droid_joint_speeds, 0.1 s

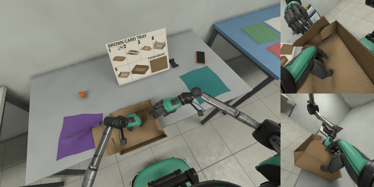R joints 30 44 -42 95 115 -59 -77, 423 -63 908, 1 52 -86, 1 86 52, 55, tips 15 11 124, 21 81 126, 4 82 125, -12 83 121, -28 84 110. L joints 33 34 -45 92 73 -68 -55, 436 83 817, 0 0 -100, -6 100 0, 27, tips 16 -18 124, 15 -75 125, 6 -44 73, -10 -40 64, -21 -39 58. Torso joints 313. Base. Camera 201 111 1601, 49 -15 -86, -34 -94 -4

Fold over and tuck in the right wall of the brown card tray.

[-0.09, 0.13, 0.12, 0.00, 0.12, -0.11, -0.12, 0.37, 0.000, -0.018, 0.000, -0.002, 0.036, -0.014, 0.000, 0.018, 0.000, 0.000, 0.018, 0.000, -0.001, 0.020, 0.000, 0.00, 0.00, 0.00, 0.00, 0.00, 0.00, 0.01, 0.71, 0.000, 0.000, 0.000, 0.000, 0.000, 0.000, 0.000, 0.000, 0.000, 0.000, 0.000, 0.000, 0.000, 0.000, 0.000, 0.000, 0.000, 0.000, 0.00]
